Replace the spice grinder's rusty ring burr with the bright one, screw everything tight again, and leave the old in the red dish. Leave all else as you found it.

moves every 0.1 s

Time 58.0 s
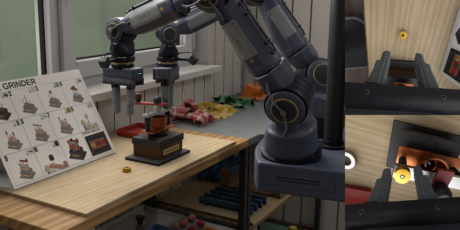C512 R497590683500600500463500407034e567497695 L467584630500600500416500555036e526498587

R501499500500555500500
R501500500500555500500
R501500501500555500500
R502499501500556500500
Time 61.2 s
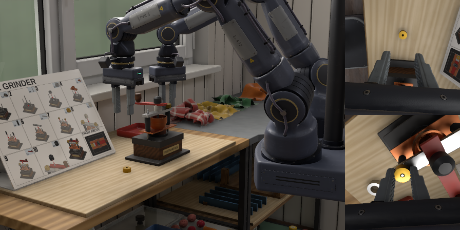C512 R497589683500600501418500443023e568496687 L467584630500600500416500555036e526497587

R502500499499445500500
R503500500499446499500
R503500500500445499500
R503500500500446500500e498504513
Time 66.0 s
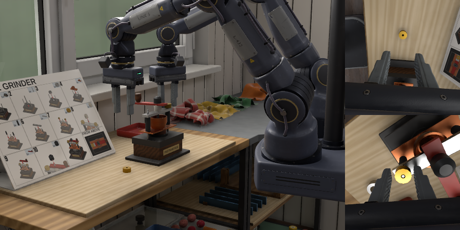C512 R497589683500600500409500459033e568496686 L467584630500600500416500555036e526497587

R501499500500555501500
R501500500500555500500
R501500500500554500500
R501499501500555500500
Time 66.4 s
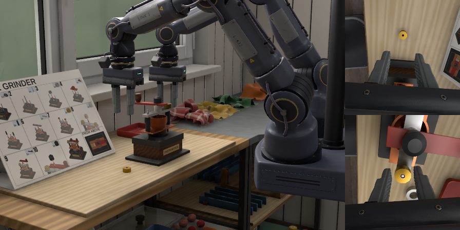C512 R497589683500600500408500540033e568496678 L467584630500600500416500555036e526497587

R502499501500555500500
R501499500500556500500
R501500500500554500500
R501500500500555500500
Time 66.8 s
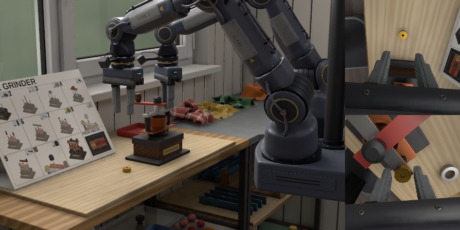C512 R497589683500600500468500595033e567498669 L467584630500600500416500555036e526497587

R502500501500551500467e497509476
R502499500500532500500
R501499500e498506489
hold
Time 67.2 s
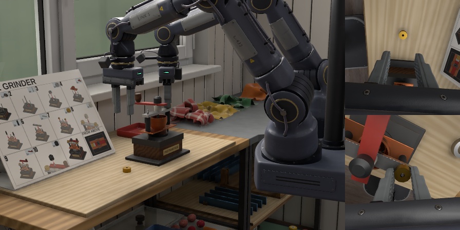C512 R497589683500600500506500600024e567501662 L467584630500600500416500555036e526497587

hold
hold
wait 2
R501499500500477501500
R501499500500454501500
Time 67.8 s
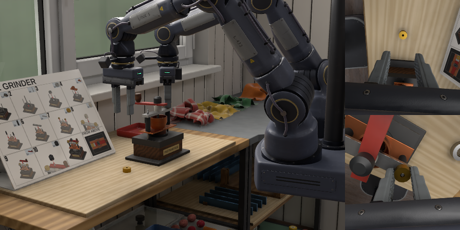C512 R497589683500600500493500600024e567500663 L467584630500600500416500555036e526498587

R501499500500446500500
R501499500500446500500
R501499500500445500500
R501499499500446500500
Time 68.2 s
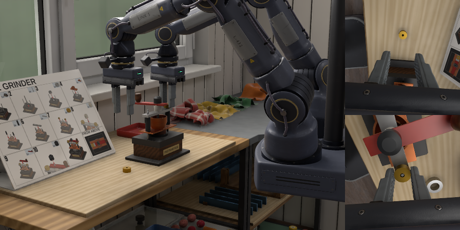C512 R497589684500600500422500562024e568498672 L467584630500600500416500555036e526498587

R501499499500445500500
R501499499499445500500
R502499499499446500500
R502499499499446500500
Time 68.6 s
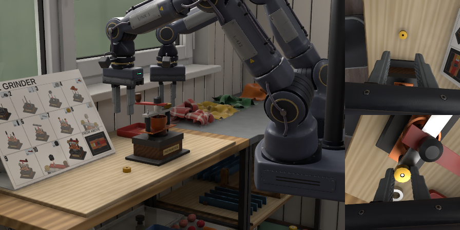C512 R497589684500600501401500483024e568496680 L467584630500600500416500555036e526497587

R502499499499446500500
R502499499499445500500
R503499499500446500500
R503499499500445500500
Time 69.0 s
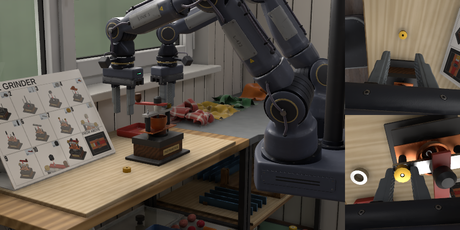C512 R497589683499600500446500416024e568496689 L466584630500600500416500555036e526497587

R503499499500445499500
R503499500500446499500
R503499500500446499500
R503499500500445499500
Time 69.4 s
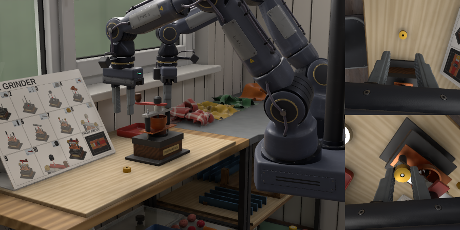C512 R497589683499600500525500403024e568497696 L467584630500600500416500555036e526497587

R503499500500444499500e497504512
R503499501500445499500
R503499501501446500500
R503499501501446500500
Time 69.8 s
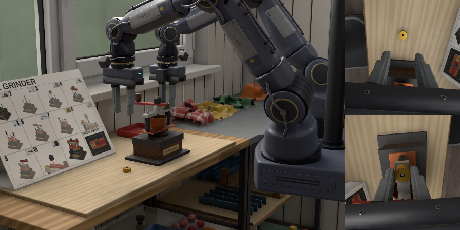C512 R497589683499600500589500455024e567499702 L467584630500600500416500555036e526497587

R502499501500446499500
R502499501500446499500
R502499501500445500500
R502499501500446500500
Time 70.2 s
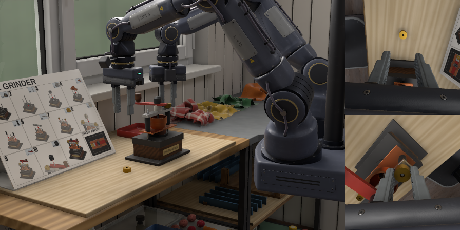C512 R497589683500600500594500535024e566502709 L467584630500600500416500555036e526497587

R502499501500446500500
R501499501500445500500
R501499501500445500500
R501499501500446501500
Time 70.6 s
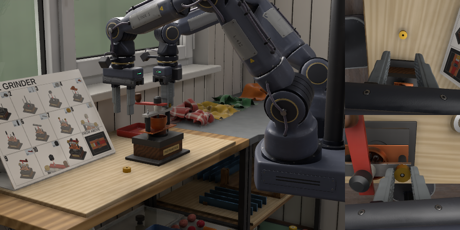C512 R497589683500600500538500593024e565505714 L467584630500600500416500555036e526497587

R501500500500445501500
R501500500500449500500
R501498500500469500500
R501496500500490500500
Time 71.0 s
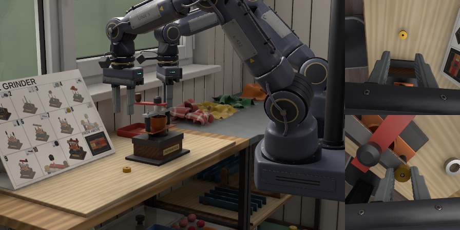C512 R497589683500600500470500596024e564508719 L467584630500600500416500555036e526497587

hold
hold
hold
R501487500 L506499508
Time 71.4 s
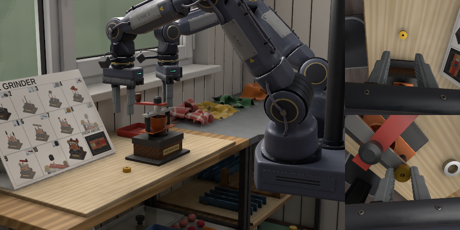C512 R497588683500600500469500595024e564508719 L467584630500600500416500555036e526497587

R502476501500501500500 L511498518
R506474506500504500500 L517498528
R511480511500508500500 L521498536
R514493516500510500500 L522498540
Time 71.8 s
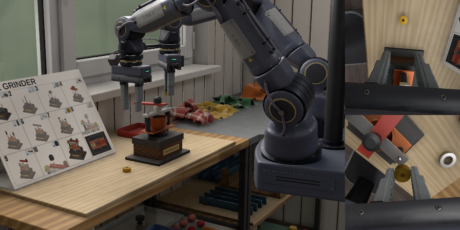C512 R499579686500600500475500597024e569504719 L473583642500600500416500555036e527497591

R516508519500511500500 L522498540
R516525519500513500500 L522498540
R516538519500516500500 L522498538
R516544519500517500500 L518498531
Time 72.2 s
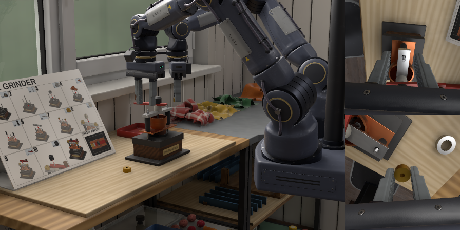C512 R506589694500600500495500600024e574503723 L482583659500600500416500555036e527497600

R517546519500517500500 L513499522
R518547519500518500500 L507499512
R517546519500518500500
R515543517500517501500
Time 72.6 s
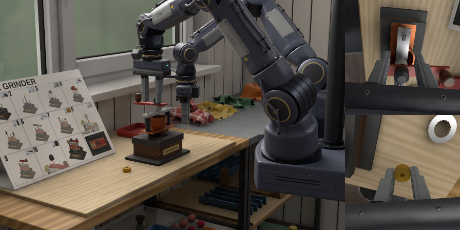C512 R513610703501600500522500597024e573506727 L485582666500600500416500555036e527498604

R513539515500514501500
R509529509500509500500
R505519504501504500500
R503514501501502500500
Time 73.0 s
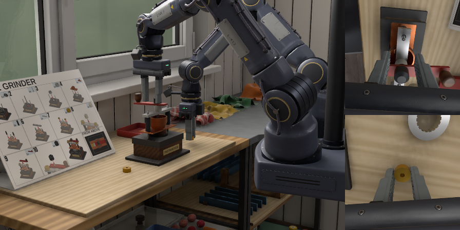C512 R517624707500600500537500593024e569510729 L485582665500600500416500555036e527498604

R502512500500501500512
R501507500
hold
hold
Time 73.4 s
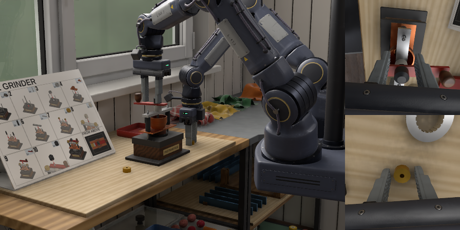C512 R517627708500600500538500593036e567512729 L485582665500600500416500555036e527498604

R500499499
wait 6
L501500499
hold
hold
hold
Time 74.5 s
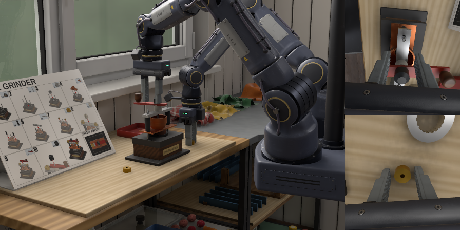C512 R517627708500600500537500593036e567512729 L485583665500600500416500555036e527498604

R501489500500503500537 L501510499
R502476501500506500500 L501521499e497504507
R503464501500509500500 L501525499
R503456502500511500500 L501522500500501500464
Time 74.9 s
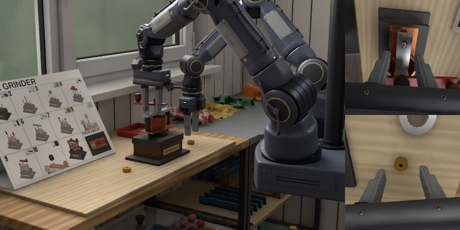C512 R518615708500600500547500588059e573507728 L485591665500600500417500555036e526499606

R503451502500512500500 L500514499500500501500
R503452502500512500500
R504452502500512500500
R503452501500513500500 L501499500
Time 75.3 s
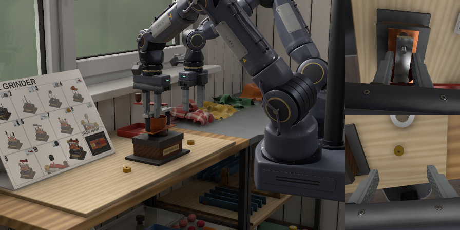C512 R519594709499600500563501578073e585498725 L485594665499600500416500555022e525500607

R503460501500511499500
R502471501500511499500
R501485501500523500500
R501494500500537500500
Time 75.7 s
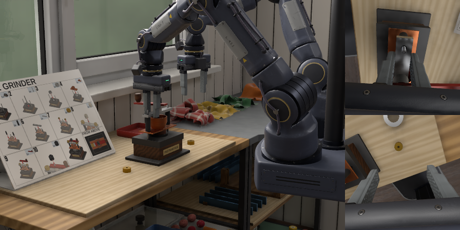C512 R519584710500600500583500556073e591494722 L485594665499600500416500555022e525500607

R501499499500544500500
R501500499500545500500
R501500500500545500500
R501500500500544500500
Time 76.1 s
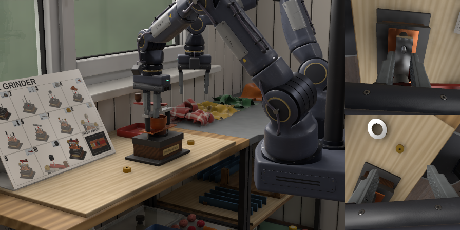C512 R519584710500600500600500491073e591493719 L485594665499600500416500555022e525500607

R501500500500546500500
R501499499500542500500
R501499499500526500500
hold
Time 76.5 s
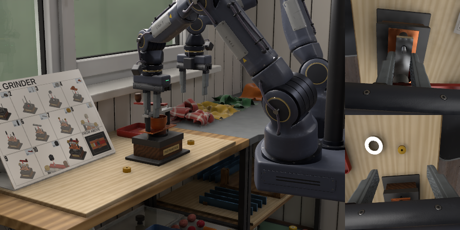C512 R519584710500600500583500445073e590492716 L485594665499600500416500555022e525500607

hold
hold
L501494500501500502500
L501489500503500505500
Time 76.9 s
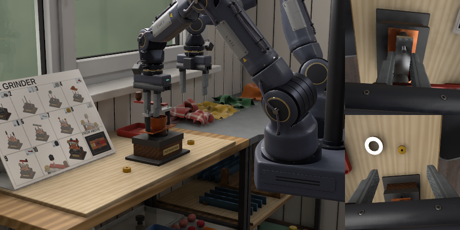C512 R519584710500600500584500445073e590492716 L485593665497600501416498555022e525499606

L501486500506500509500
L501485500508500511500
L501482499506500508500
L501478499504500505500
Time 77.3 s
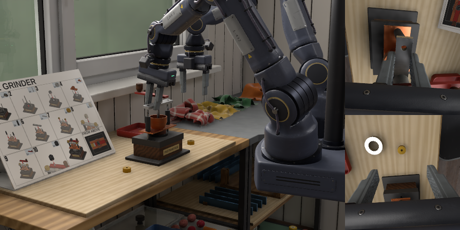C512 R519584710500600500584500445073e590492716 L485586665484598509418482554022e532494601

L501470500
L501461500
L501455500
R500499498 L500457499
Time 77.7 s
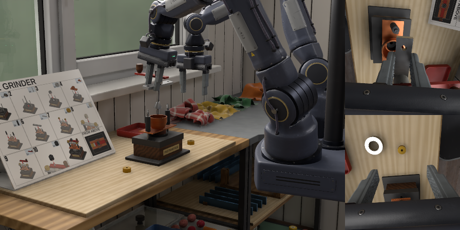C512 R519584710500600500584500445073e590492716 L485569665483598510418480554022e536491596

R493501490 L498462495
R485503480 L496473490
R477504469 L491485479
R471505461 L486495469
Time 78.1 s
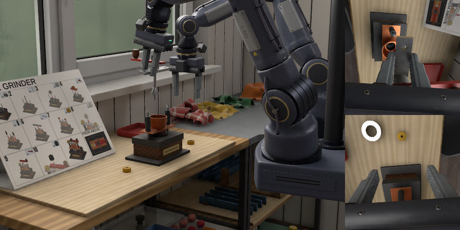C512 R511585700500600500584500445073e583493714 L482560659483598510418480554022e539490592

R469505458e464511479 L482500460
R469505458500500500500 L480501457
R469506457 L479502454
R470506460 L479502455
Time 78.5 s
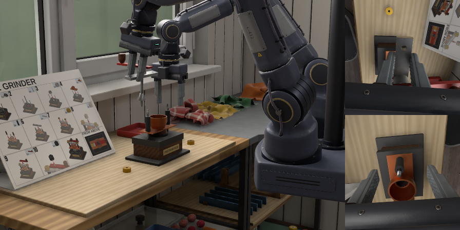C512 R497588681501600500584499445073e568499704 L473562640483598510418480554022e541490584

R474504467 L479501456
R481503474 L480500458
R490502486 L484500466
L490500477
